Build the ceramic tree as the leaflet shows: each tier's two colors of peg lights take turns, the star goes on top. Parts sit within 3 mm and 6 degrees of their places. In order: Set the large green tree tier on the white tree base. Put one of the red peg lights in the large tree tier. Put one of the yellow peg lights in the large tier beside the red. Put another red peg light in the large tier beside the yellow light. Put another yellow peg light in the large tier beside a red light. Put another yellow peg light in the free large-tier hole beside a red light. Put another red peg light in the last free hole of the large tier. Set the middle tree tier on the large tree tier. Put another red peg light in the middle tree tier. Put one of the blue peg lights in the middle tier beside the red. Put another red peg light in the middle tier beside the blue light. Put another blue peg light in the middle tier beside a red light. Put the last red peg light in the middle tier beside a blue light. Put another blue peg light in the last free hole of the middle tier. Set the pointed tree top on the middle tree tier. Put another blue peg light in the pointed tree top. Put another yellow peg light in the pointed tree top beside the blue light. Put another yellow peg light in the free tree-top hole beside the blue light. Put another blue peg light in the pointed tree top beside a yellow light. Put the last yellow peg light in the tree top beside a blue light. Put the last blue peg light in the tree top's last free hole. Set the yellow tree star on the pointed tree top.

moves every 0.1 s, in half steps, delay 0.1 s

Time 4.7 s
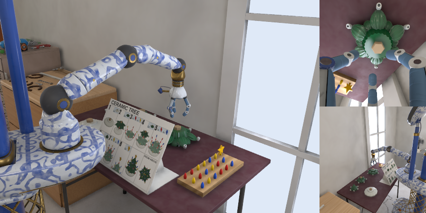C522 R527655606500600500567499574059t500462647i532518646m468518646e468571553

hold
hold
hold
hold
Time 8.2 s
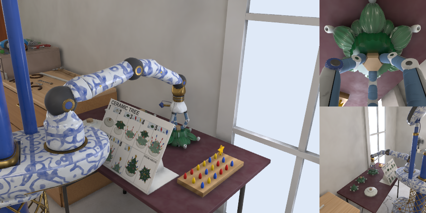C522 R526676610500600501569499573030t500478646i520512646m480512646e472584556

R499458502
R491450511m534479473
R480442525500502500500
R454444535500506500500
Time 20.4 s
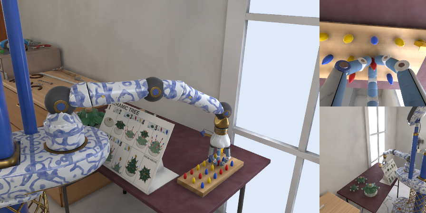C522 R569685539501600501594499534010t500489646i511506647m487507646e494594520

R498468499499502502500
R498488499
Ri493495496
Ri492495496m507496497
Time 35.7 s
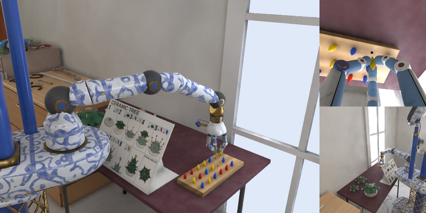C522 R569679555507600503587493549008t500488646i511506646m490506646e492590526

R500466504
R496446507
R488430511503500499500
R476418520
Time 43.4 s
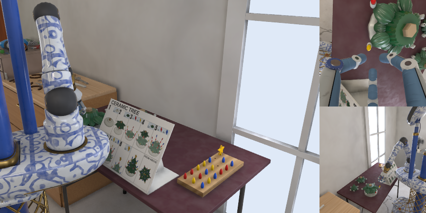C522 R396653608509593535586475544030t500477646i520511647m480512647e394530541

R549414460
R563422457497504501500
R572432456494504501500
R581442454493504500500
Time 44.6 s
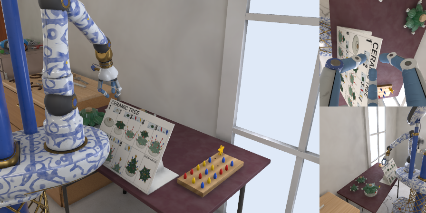C522 R448620579509596525589482541030t500477646i520512647m480512647e416515501

R602494458494504499500
R604498459494506499500
R603500460493506500500
R601502459493504500500
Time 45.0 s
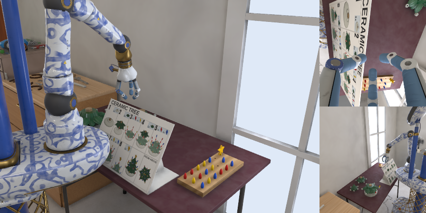C522 R470619570509597521591483538030t500477646i520512647m480512647e419515504

R603506460494504499500
R603510460494504499500
R603514460496504500500
R603516460496504500500
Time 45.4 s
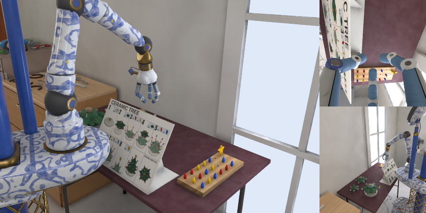C522 R496621561509598516592486536030t500477646i520512647m480512647e429518516

R600518461494504499500
R599522463494504499500e559532546
R599526463494504499500
R599528463495504497500
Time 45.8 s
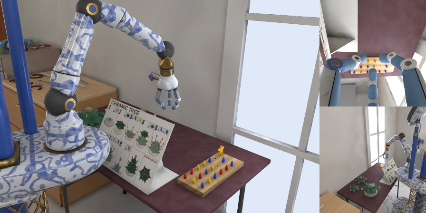C522 R518625552509599511593488535030t500477646i520512647m480512647e443526526

R597532462497504498500
R595536465497506498500
R594542467494504499500
R593546468494504499500
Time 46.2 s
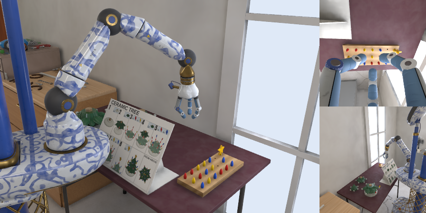C522 R536632545509599508594489532030t500477646i520512647m480512647e456534529

R591550467497504498500
R588556468497504498500
R584562472
R580568474498502496500
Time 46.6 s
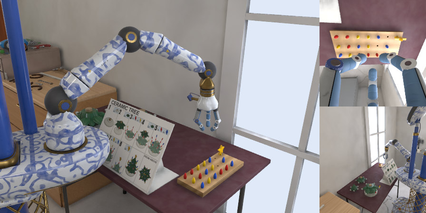C522 R558645537509600504595490530030t500477646i520512647m480512647e477554529

R572576475496504495500
R565584479497504498500
R554590484497502498500
R541590488
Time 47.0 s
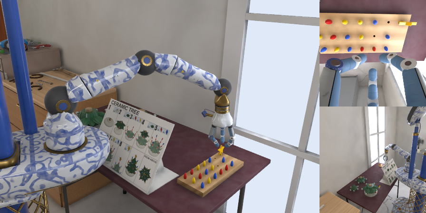C522 R573663532509600501595491529030t500477646i520512647m480512647e490576525

R526580493499502497500
R515566498
R506546501499502497500
R502528501
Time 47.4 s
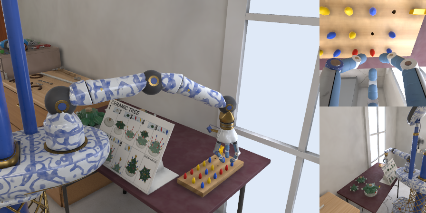C522 R577678531510599500596490528030t500477646i520512647m480512647e493590523

R500514500
hold
hold
hold
R502516501t500504500i495497500m505497500
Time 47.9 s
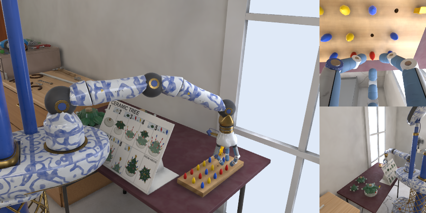C522 R577680531511599500596490527030t500477646i520512647m480512647e493591523

R503532499
R503534499t500504500
R500526500498500499500t500504501i495497500m505497500
R500514500t500504500i495497500m505497500
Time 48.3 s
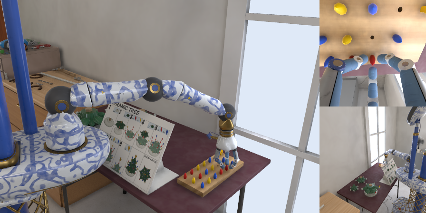C522 R577685531511599500596490527021t500481646i516509647m484509647e494596522

Rt500505500i495497500m505497500
Rt500506500i495497500m505497500
Ri495497500m505497500
Rt500502498i496497497m504497497
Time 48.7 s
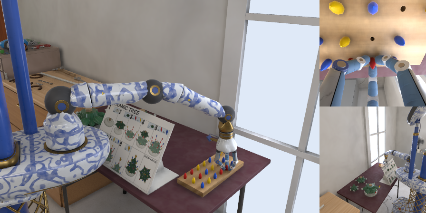C522 R577687531511599499596490527011t500486647i512507647m489507647e494598522

Rt500505496i492495494m508495494
R500494500t500508495i488493492m512493492
R500482500
R500464500i489494494m511495494
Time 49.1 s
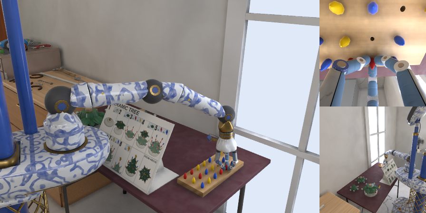C522 R577686531511599499596490527009t500486646i510506646m490505646e494597522

R500450504
R500446526502500501500i490494494
R496450552501500503500
R474456571502500504500e481472545
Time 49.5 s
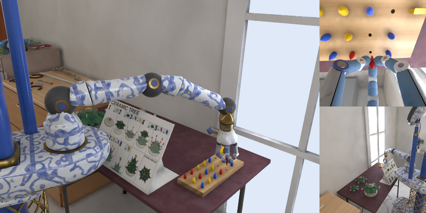C522 R577677533511599500596490527009t500486646i510506646m490506646e493591523

R449464581502500504500e466440561
R431470580502500504500e457426561
R423478574504500505500e453430556
R419484572504500505500e452438550
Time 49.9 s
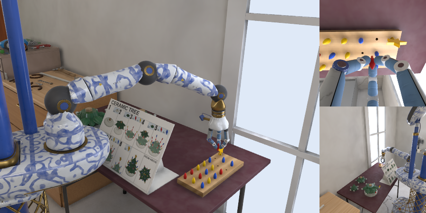C522 R567669550509600501596491527009t500486646i510506646m490506646e487580534

R416486570503500507500
R414488566503500507500
R414490566503500507500
R411492567503500507500
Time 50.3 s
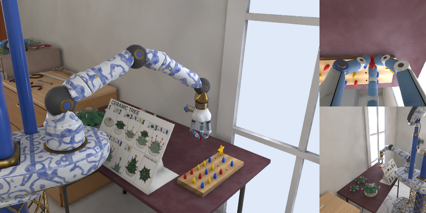C522 R549666565505600504596494527009t500486646i510506646m490506646e476567544

R410492564505500508500
R410494562505500508500
R410496562505500508500
R408496560505500508500
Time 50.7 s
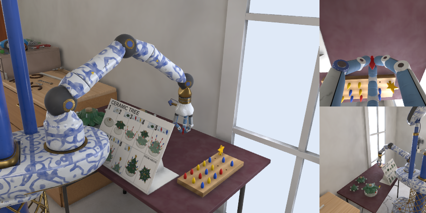C522 R527664581500600508596498527009t500486646i510506646m490506646e462557551

R409496559506500506500
R407498558506500506500e451478521
R406498557503500507500
R406498557503500507500
